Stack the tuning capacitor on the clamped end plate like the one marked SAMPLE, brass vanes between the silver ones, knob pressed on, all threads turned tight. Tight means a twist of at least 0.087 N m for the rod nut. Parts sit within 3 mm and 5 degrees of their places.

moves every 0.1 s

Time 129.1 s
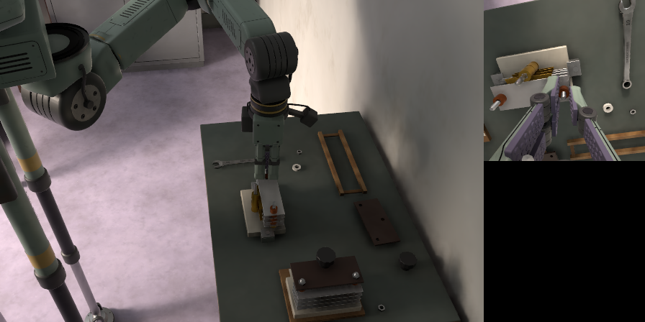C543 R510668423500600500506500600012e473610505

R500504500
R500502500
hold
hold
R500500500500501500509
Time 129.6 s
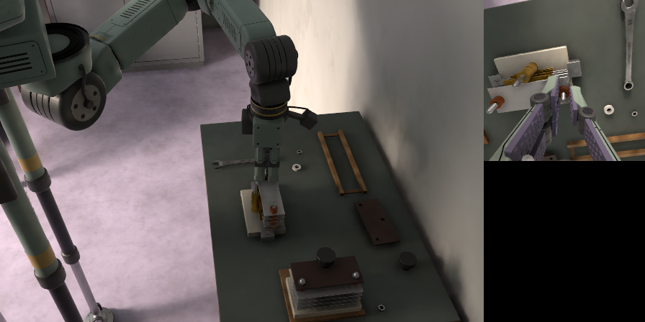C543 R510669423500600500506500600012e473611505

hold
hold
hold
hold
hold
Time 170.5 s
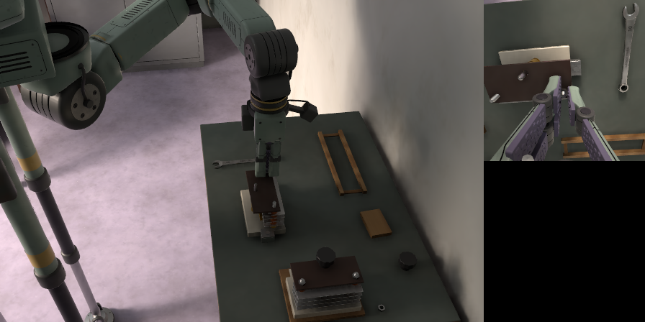C543 R510666423500600499509500600008e474613505

R500500500500562500500
R500500500500561500500e505514498
R500500500500562500500e501501499
R500500500500563500500
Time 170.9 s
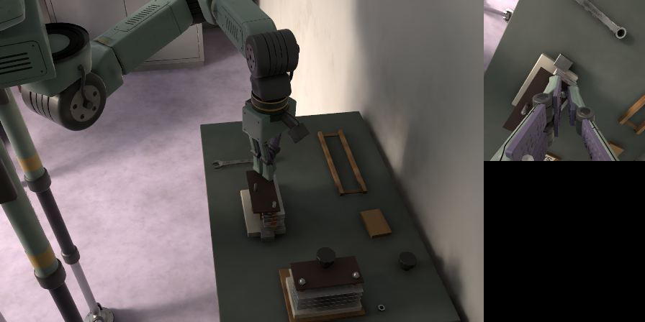C543 R511666423500600500582500557007e476619505

R500500499500561500500e500496499
R500500499500562500500e501497498
R500500499500562500500
R500500500500561500500e500499500
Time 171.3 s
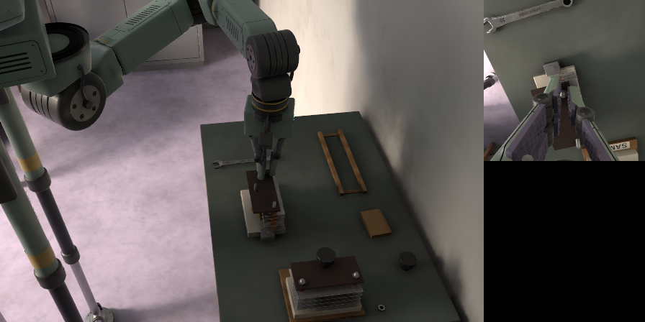C543 R511666422500600500597500475007e476619505

R500500500500562500500e500497499
R499500500501562500500
R499500500501562500500e501499499
R499500500500562500500e500498499
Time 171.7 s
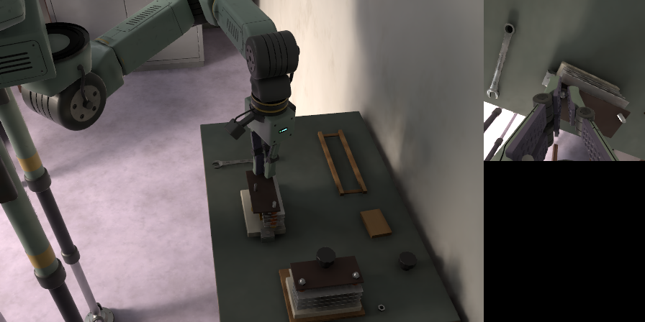C543 R510666422500600500543500410007e477619504

R499500500500561500500e499497500
R499500500500561500500e499497500
R499500500500562500500
R499500501500561500500
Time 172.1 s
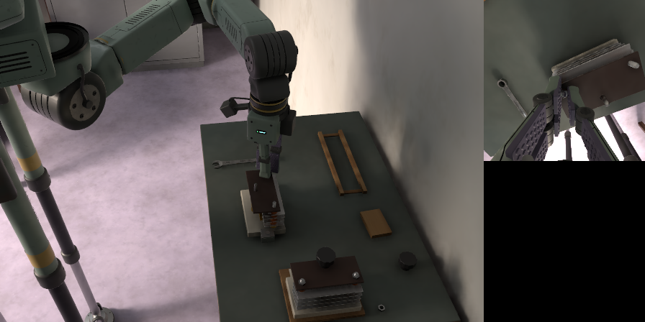C543 R510666422500600500459500409007e476619505

R499500501500561500500
R499500501500558500500
R500500500501537500500
R500500500
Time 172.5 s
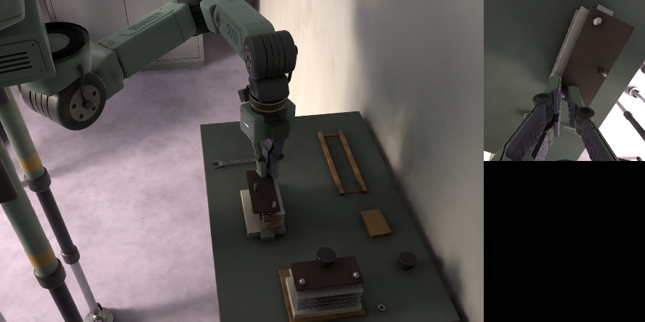C543 R510666422500600500412501453007e478625504

R500500500500503500500
hold
hold
R500500500500475500509
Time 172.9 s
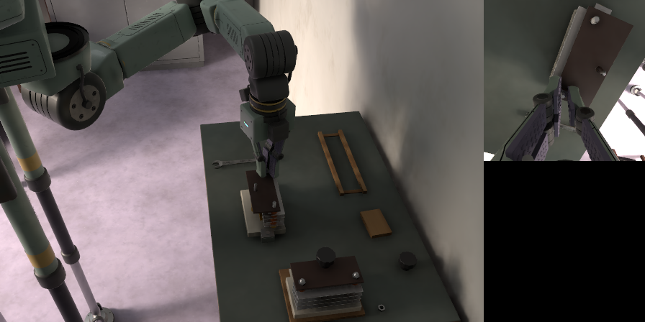C543 R510666422500600500412500452007e478625504

R500499500500451500500
R501499500500439500500
R501499500500439500500
R501500500500438500500
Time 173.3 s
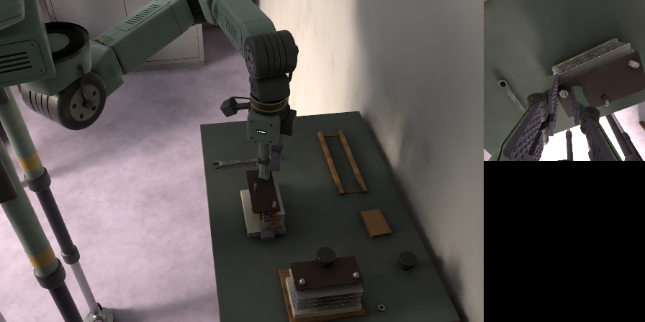C543 R510666422500600501478501402016e476619505

R501500500500438500500
R500500500500438500500
R500500500499439500500e492477499
R501500500499438500500
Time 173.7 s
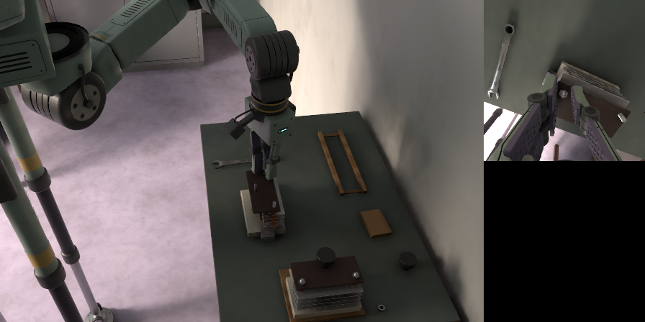C543 R510666422500600500560500420016e474610504

R501500501500438500500
R501499501500437500500
R500499500500439500500e496493501
R500500500500439500500e498498501
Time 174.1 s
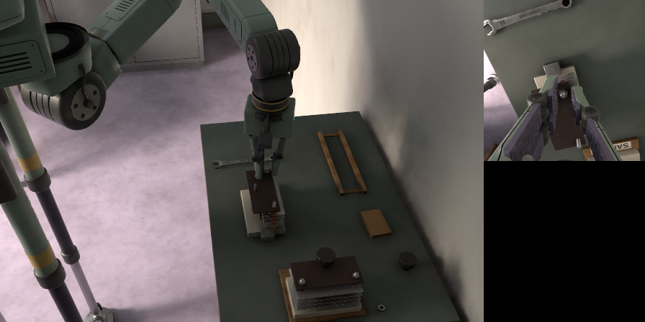C543 R511666422499600500600501495016e471602503

R500501500500438500500e500505503
R500500501500438500500e498499501
R499499501500437500500e500505503
R499500501500438500500e498498501
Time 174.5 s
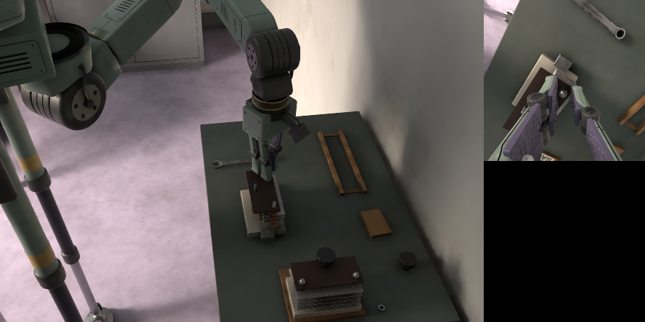C543 R511666423499600500568501573016e471603504

R499500500500438500500e499500501
R499500500500438500500e498498500
R499500500500438500500e500502501
R500500500500438500500e500500500
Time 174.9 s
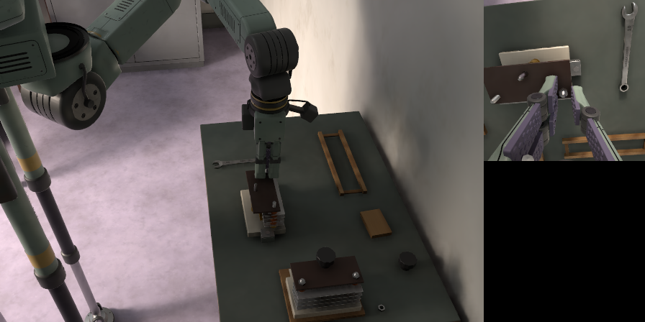C543 R510666423500600499487501599016e471603504

R500500500500438500500e501502500
R499500500500438500500e500500499
R499500500500442500484
R500501500500463500500
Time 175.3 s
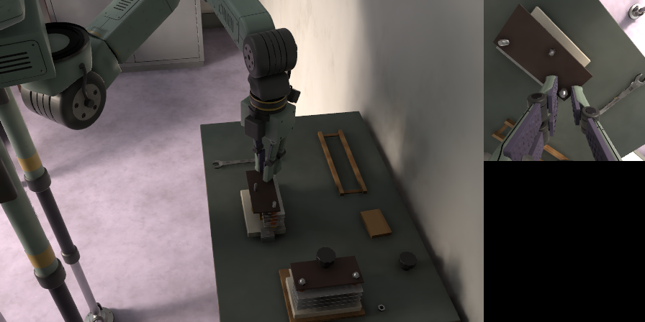C543 R510666423500600500419501558015e470602504

R500501500500490500500
R500500500500523500500
R500500500500547500500e507521503
R500500500500559500500
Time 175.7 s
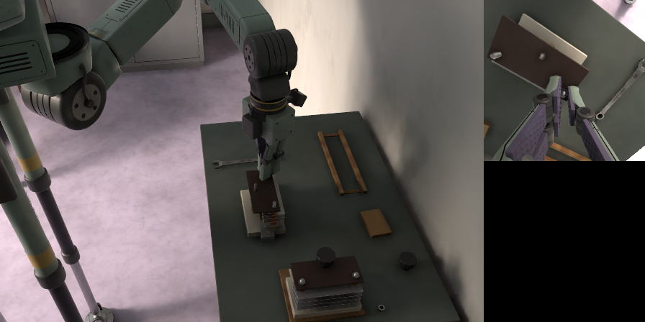C543 R510666423500600500446500584007e471604504

R501500500500562500500
R501500500500562500500
R501500500500561500500
R501500500500562500500e508523500
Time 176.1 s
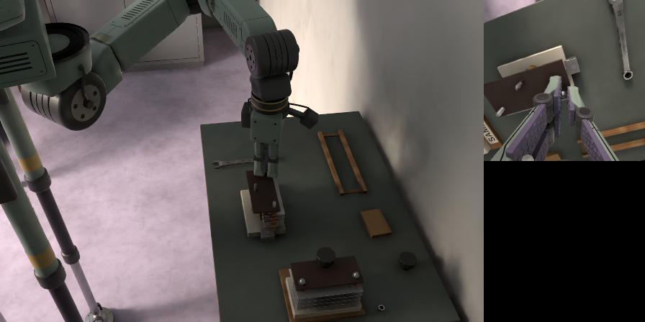C543 R510666423500600500530500596006e474613505

R501500500500561500500
R501500500500562500500
R500500499500562500500e501500499
R500500499500562500500
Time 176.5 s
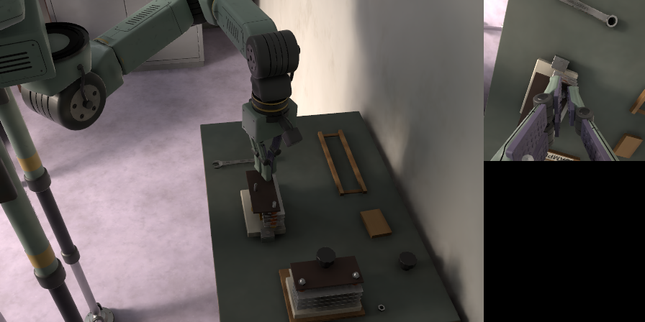C543 R511666422500600500592500538006e476619505

R500500499500562500500e499497501
R500500499500561500500e499497501
R500500499500561500500
R500500500500561500500e500498499
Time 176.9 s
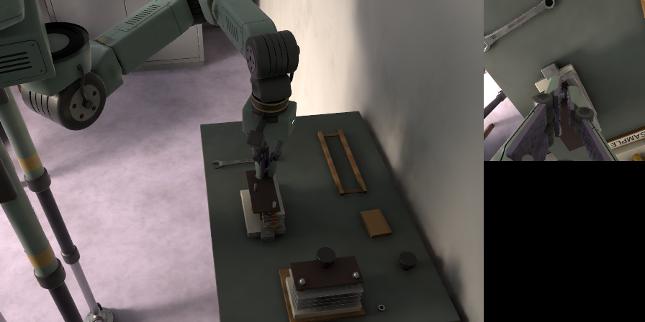C543 R511667422500600500589500454006e476619505

R500500500500561500500e500498499
R499500500500562500500
R499500500500562500500e500498499
R499500500500562500500
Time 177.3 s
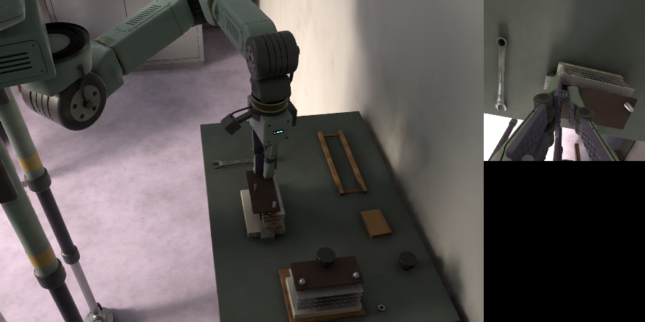C543 R510667422500600500522500402006e477619505

R499500500500562500500e501502499
R499500500500561500500e499497500
R499500500500561500500
R500500501500561500500e502507499
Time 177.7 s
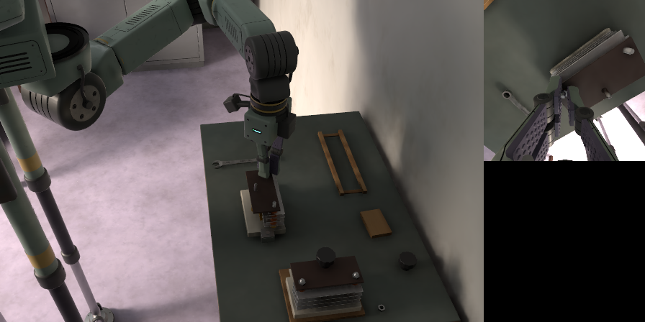C543 R510667422500600500440500420006e476619505

R500500501500559500500
R500500501500537500500
R500500500500515500500
R500500500500492500500
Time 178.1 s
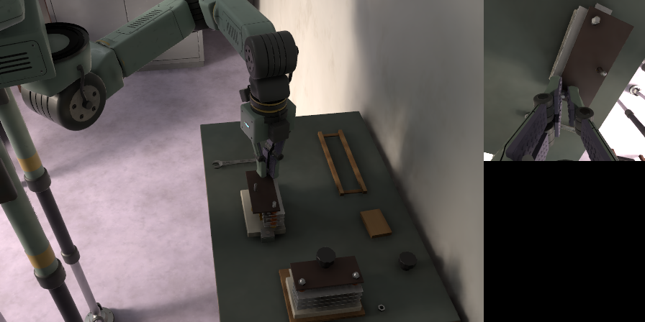C543 R510667422500600500412500453006e477623505

hold
hold
hold
hold
R500499500500481500510
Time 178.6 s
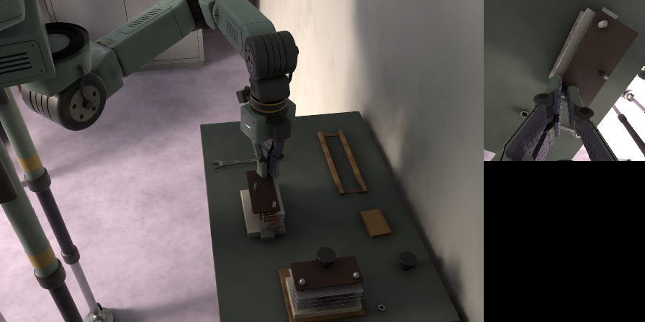C543 R510667422500600500416500445006e477622505

R500499499500461500500
R500498499500451500500
R501499499500450500500
R501500500500450500500
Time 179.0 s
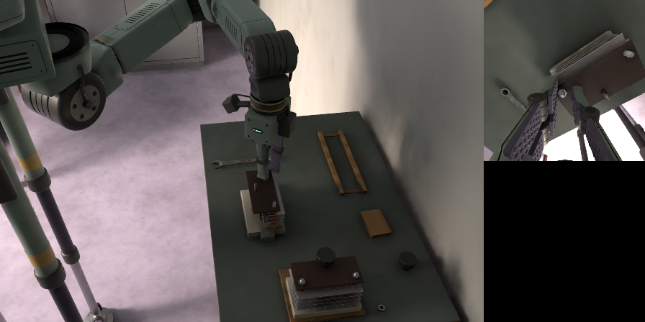C543 R510666422500600500462500407016e476616505

R501500500500454500484
R500500500500471500500
R500501500
R500501500500500500500
